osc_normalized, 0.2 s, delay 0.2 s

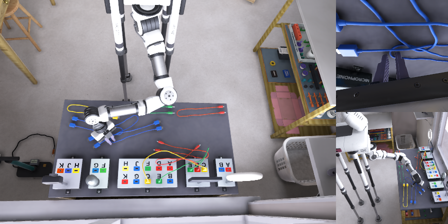R 710 -201 798, 28 27 -92, -69 72 1, 15. Base. Camera 1049 -52 1980, -38 13 -92, 8 99 10

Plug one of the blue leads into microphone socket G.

[0.000, 0.000, -0.017, 0.000, 0.000, 0.000, 0.73, 0.000, 0.000, 0.000]
